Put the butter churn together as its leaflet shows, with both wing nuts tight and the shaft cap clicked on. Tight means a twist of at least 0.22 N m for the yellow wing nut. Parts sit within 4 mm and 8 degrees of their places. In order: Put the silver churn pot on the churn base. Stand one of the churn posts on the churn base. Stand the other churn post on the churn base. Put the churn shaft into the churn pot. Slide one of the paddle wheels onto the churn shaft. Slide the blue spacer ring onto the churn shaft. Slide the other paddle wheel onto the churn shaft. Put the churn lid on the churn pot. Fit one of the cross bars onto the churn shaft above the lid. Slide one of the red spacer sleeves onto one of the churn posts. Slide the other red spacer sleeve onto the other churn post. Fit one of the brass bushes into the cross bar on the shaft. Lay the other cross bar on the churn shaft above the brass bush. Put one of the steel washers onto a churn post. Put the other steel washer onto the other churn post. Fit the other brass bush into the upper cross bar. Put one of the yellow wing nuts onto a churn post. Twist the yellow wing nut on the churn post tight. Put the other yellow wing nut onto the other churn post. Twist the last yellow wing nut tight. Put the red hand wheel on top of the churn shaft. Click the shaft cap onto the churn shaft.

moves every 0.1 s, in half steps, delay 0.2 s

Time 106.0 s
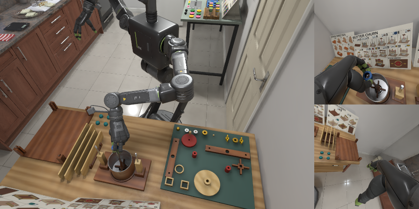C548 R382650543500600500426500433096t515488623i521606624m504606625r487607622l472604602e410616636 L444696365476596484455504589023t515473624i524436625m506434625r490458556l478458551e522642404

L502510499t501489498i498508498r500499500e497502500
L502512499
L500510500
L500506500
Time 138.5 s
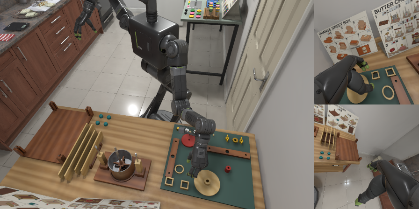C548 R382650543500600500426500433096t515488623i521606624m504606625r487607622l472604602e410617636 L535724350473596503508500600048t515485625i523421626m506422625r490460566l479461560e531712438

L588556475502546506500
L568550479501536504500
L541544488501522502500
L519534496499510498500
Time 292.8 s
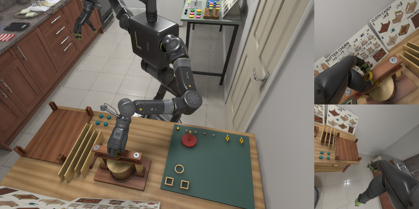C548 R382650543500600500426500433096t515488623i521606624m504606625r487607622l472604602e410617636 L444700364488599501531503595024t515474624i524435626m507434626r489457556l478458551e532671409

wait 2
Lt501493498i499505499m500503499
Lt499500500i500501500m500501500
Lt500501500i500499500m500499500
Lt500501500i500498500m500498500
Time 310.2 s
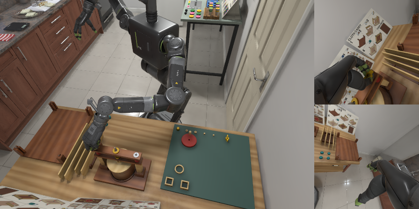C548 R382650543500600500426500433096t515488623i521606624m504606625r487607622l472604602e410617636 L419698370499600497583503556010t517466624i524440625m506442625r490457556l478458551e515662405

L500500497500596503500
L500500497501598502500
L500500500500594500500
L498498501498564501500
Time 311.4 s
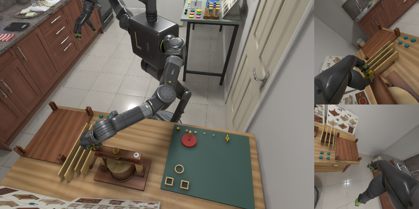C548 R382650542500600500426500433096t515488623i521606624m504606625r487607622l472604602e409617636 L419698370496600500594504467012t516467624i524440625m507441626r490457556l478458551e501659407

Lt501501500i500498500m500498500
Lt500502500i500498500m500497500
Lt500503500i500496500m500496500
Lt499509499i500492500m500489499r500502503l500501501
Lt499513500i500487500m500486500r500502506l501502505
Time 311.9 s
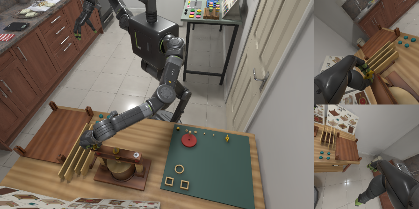C548 R382650542500600500426500433096t515488623i521606624m504606625r487607622l472604602e409617636 L419698369496600500594504467018t516471625i524437625m506438626r490457556l478458551e501659407

Lt499510500m500488500r500501504l500501504
Lr500500503l501502504
Lr500500502l501501504
Ll501501504
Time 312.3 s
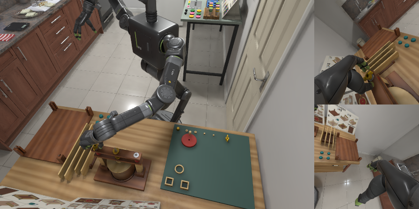C548 R382650542500600500426500433096t515488623i521606624m504606625r487607622l472604602e409617636 L419698370496600500594504467043t515482625i524424625m506424626r490459561l478460555e501659407

Lr500500502
Lr500500502
Lr500500502
Lr500500502
hold
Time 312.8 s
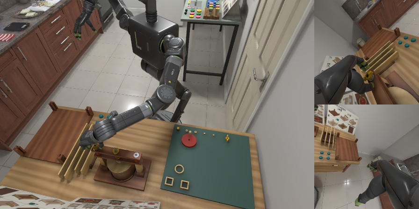C548 R382650542500600500426500433096t515488623i521606624m504606625r487607622l472604602e409617636 L419698370496600500594504467044t515483625i524424625m506424626r490459565l479461559e501659407

Lr500501501
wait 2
L497496500500498497500
L492492499
L489490498501498494500
L490490500499498496500
L490494497499496496500
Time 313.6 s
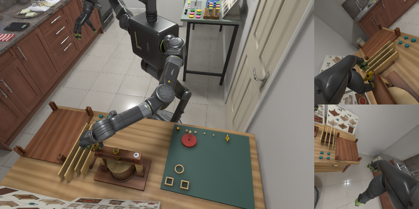C548 R382650542500600500426500433096t515488623i521606624m504606625r487607622l472604602e409617636 L418697369498600500595502468044t515483625i524424625m506424626r490460566l479461559e498658408

L493496493499494498500
L493498490500492500500
L493498493500492500500
L491498491500492500500
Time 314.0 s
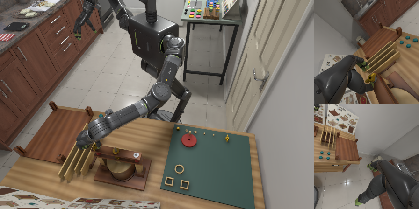C548 R382650543500600500426500433096t515488623i521606624m504606625r487607622l472604602e409617636 L416696368500600500596500471044t515483625i524424625m506424626r490460566l479461559e495656409

L491498491500492500500
L491498491500490500500
L493498493500490500500
L493498493498490501500
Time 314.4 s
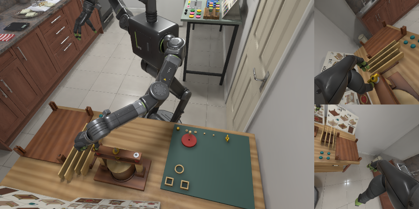C548 R382650542500600500426500433096t515488623i521606624m504606625r487607622l472604602e409617636 L414696367500600500597500477044t515483625i524424625m506424626r490460566l479461559e493656409

L491498494498490501500
L489498495500492500500
L488498496500492500500
L488498496500490500500
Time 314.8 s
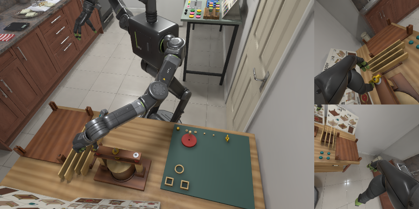C548 R382650542500600500426500433096t515488623i521606624m504606625r487607622l472604602e409617636 L413696365500600500599500483045t516484625i524424625m506424626r490460566l479461559e492655410

L487500499500490500500
L486500500500490500500t499496499
L487500502500488500500
L488498504498488501500t499494499
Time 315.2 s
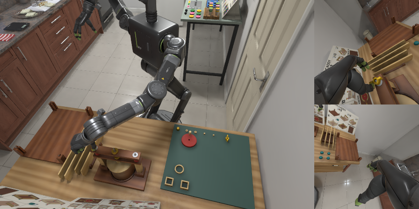C548 R382650542500600500426500433096t515488623i521606624m504606625r487607622l472604602e409617636 L410696365500600500600500490047t515486625i524424625m506424626r490460566l479461559e490655410

L489498505500488500500
L487498506500488500500t500493500
L490498510500486500500t501493500
L489498513500486500500t502493500
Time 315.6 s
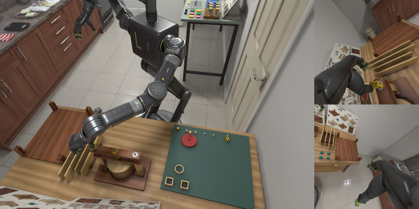C548 R382650542500600500426500433096t515488623i521606624m504606625r487607622l472604602e409617636 L408696365500600500600500498047t513485624i524424625m506424626r490460566l479461559e491656410

L494498512500486500500e521500495
L498500514500486500500t503495500
L500498514501486502500
L502498513501486502500
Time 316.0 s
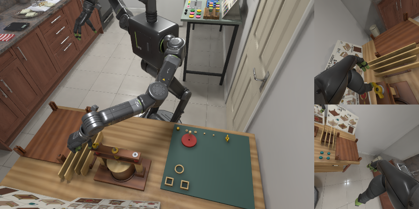C548 R382650542500600500426500433096t515488623i521606624m504606625r487607622l472604602e409617636 L406696367501600500600499507043t513481624i524424625m506424626r490460566l479461559e494656409

L505498514500486500500t504499500
L506500513500486500500
L510500510500488500500t504501500
L511498509500488500500t504502500
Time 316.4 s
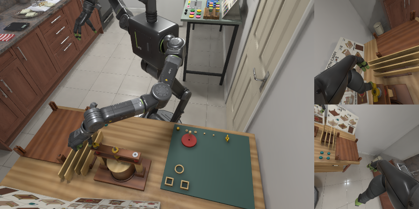C548 R382650542500600500426500433096t515488623i521606624m504606625r487607622l472604602e409617636 L407696370500600500599500516040t514479624i524424625m506424626r490460566l479461559e499657408

L513498508500488500500t504503500
L515498507500488500500t503505500
L518500504500488500500t503506500
L517500503500490500500t503507501
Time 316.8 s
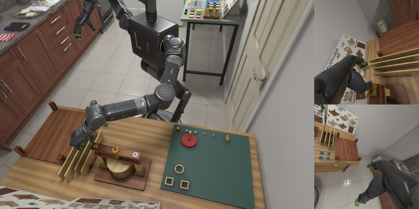C548 R382650542500600500426500433096t515488623i521606624m504606625r487607622l472604602e409617636 L408696371500600500597500525039t516478624i524424625m506424626r490460566l479461559e503658407

L516500501500490500500t501506501
L516500498500490500500
L516500498500490500500t500505500
L515500497500490500500t499505500
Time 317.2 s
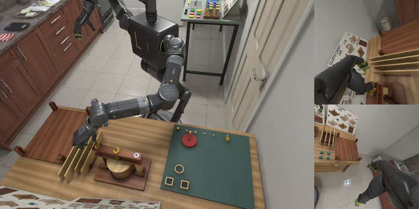C548 R382650543500600500426500433096t515488623i521606624m504606625r487607622l472604602e409617636 L411696372500600500595500532043t517481624i524424625m506424626r490460566l479461559e506658406

L517498496500490500500
L515498494500490500500t498505500
L514498492500492500500t498505500
L513500491500492500500t497505501
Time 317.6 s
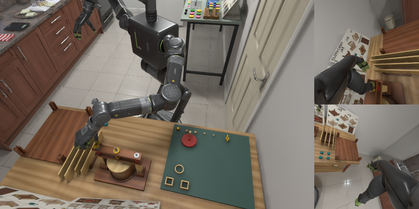C548 R382650543500600500426500433096t515488623i521606624m504606625r487607622l472604602e409617636 L413696371500600500592500538044t517483624i524424625m506424626r490460566l479461559e509658406

L513500491500492500500
L515500490500490500500t496504500
L514500488500490500500
L512498486500492500500t495502500
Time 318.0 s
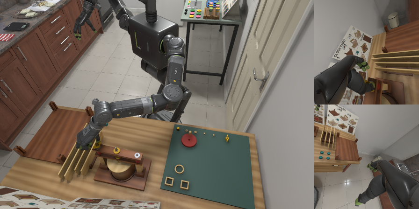C548 R382650543500600500426500433096t515488623i521606624m504606625r487607622l472604602e409617636 L415696370500600500590500544046t517485625i524424625m506424626r490460566l479461559e510658405

L510498486500492500500t495502500
L510498486500492500500t495501500
L508498484498492501500
L508498484498492501500t496500500
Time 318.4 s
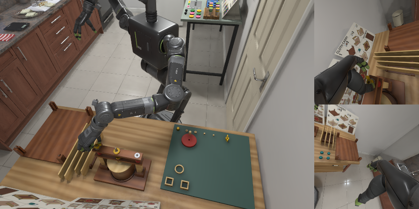C548 R382650543500600500426500433096t515488623i521606624m504606625r487607622l472604602e409617636 L417697368500600501588500548046t516485625i524424625m506424626r490460566l479461559e511658405

L507498485500492500500
L507498485500490500500t496500499
L504498485499490498500
L503498483499492498500t495499499
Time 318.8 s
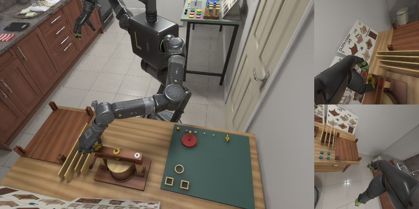C548 R382650543500600500426500433096t515488623i521606624m504606625r487607622l472604602e409617636 L418696366499600500585500553046t515484625i524424625m506424626r490460566l479461559e511658405

L501498484500492500500
L500498486500492500500t496498500e496492501
L498498487500492500500
L495498486500490500500t497497500
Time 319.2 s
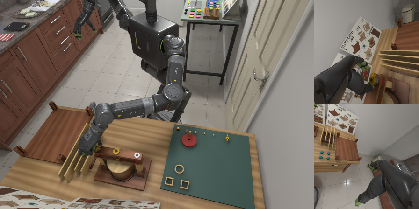C548 R382650543500600500426500433096t515488623i521606624m504606625r487607622l472604602e409617636 L418697363500600500581500559046t514485624i524424625m506424626r490460566l479461559e510657405

L495498486498490501500t498496500
L495498486498490501500t498495500
L494500487500490500500t499493499
L490500490500490500500
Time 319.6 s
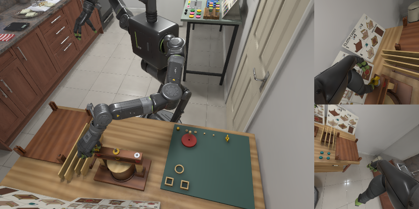C548 R382650543500600500426500433096t515488623i521606624m504606625r487607622l472604602e409617636 L417696361500600500577500564048t513487625i524424625m506424626r490460566l479461559e508656405

L489500491500490500500t500492499
L487498492500490500500t501493499
L487498495500488500500
L487498495498488501500t502494500
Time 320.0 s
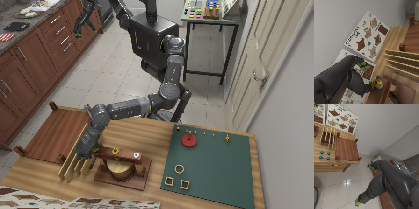C548 R382650543500600500426500433096t515488623i521606624m504606625r487607622l472604602e409617636 L416697359500600500572500569045t513484624i524424625m506424626r490460566l479461559e505656406

L486498498498488501500t502494500
L487498499500488500500
L485498503500486500500t503495500
L487498506500486500500t503497500
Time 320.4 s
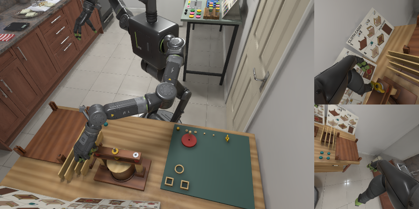C548 R382650543500600500426500433096t515488623i521606624m504606625r487607622l472604602e409617636 L413697358500600500566500576042t513481624i524424625m506424626r490460566l479461559e501656407

L487498509500486500500t504497500
L488498511500486500500t504499500
L492500513500486500500
L495500513500486500500t504500500
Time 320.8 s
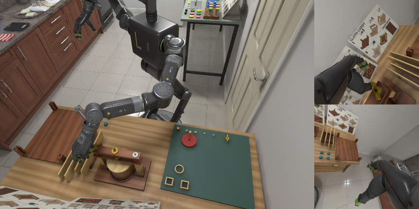C548 R382650542500600500426500433096t515488623i521606624m504606625r487607622l472604602e409617636 L411697359500600500558500581041t514480624i524424625m506424626r490460566l479461559e499655407

L499500516500486500500t504501500
L499500516500488500500
L502500516500488500500t503503500
L503500515500488500500t503503500
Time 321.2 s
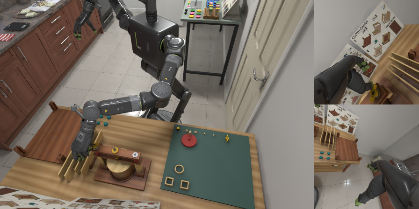C548 R382650542500600500426500433096t515488623i521606624m504606625r487607622l472604602e409617636 L410696361500600500550500586040t515479624i524424625m506424626r490460566l479461559e498655408

L505500514500488500500t502504500
L508500514500490500500t502505501
L509500513500490500500
L511500512500490500500t501506501
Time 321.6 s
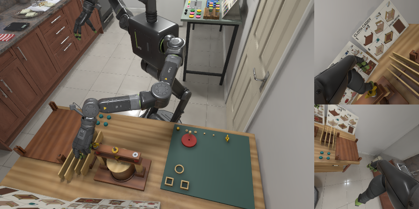C548 R382650542500600500426500433096t515488623i521606624m504606625r487607622l472604602e409617636 L411697363500600499544501590041t516479624i524424625m506424626r490460566l479461559e498656408

L511500509500490500500t500506500e506496498
L513500508500490500500t500507500e508494497
L515500507500490500500t499508500
L516500506502490499500t498508501
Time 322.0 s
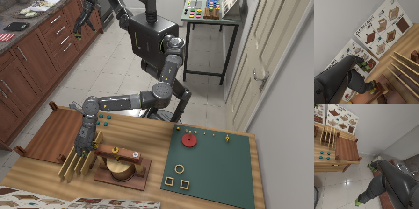C548 R382650542500600500426500433096t515488623i521606624m504606625r487607622l472604602e409617636 L412697365500600499538501592041t518480624i524424625m506424626r490460566l479461559e499655407

L518498504502490499500
L517498503500492500500t497505500
L517498503500492500500t497503500
L517500503500492500500
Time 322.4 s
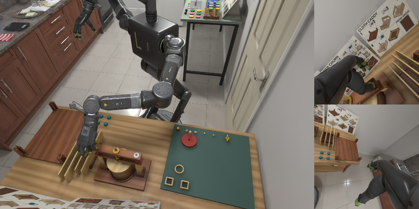C548 R382650542500600500426500433096t515488623i521606624m504606625r487607622l472604602e409617636 L415697366500600500531500595047t517485625i524424625m506424626r490460566l479461559e501655407

L517500500500490500500t496501500
L516498498500492500500
L516498498500492500500t496500500
L515498497500492500500
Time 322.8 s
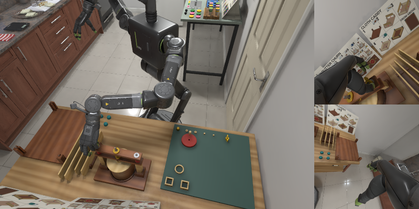C548 R382650543500600500426500433096t515488623i521606624m504606625r487607622l472604602e409617636 L417697367500600500526500597047t516485625i524424625m506424626r490460566l479461559e502655407

L515498494500492500500t496500499
L515498494500492500500t496500499
L517500493500492500500t496499499
L516498491500492500500t495498500
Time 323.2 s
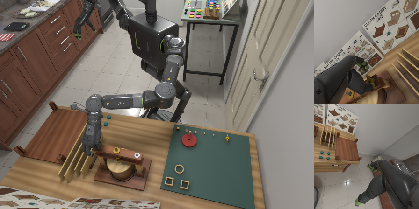C548 R382650543500600500426500433096t515488623i521606624m504606625r487607622l472604602e409617636 L419697366500600500521500598047t516485625i524424625m506424626r490460566l479461559e503655406

L515498490500490500500t495497500
L514498488500490500500
L514500488500492500500t495495499
L514500488500492500500
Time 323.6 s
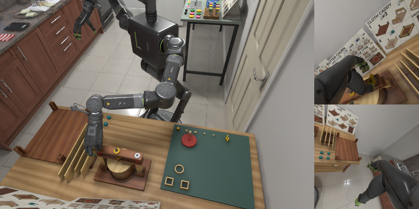C548 R382650543500600500426500433096t515488623i521606624m504606625r487607622l472604602e409617636 L421697365500600500515500599047t515486625i524424625m506424626r490460566l479461559e503656406

L512498486500490500500t496495499
L511498485500490500500
L507498485500490500500t498496500
L506498488500492500500
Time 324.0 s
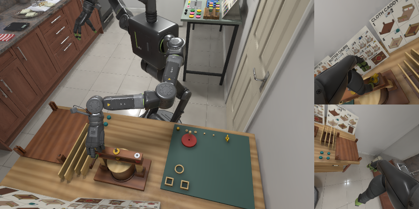C548 R382650543500600500426500433096t515488623i521606624m504606625r487607622l472604602e409617636 L423697363500600500508500600045t513483624i524424625m506424626r490460566l479461559e503655406

L504498492500494500500t499496500
L504498495t500496500
hold
Lt501497500
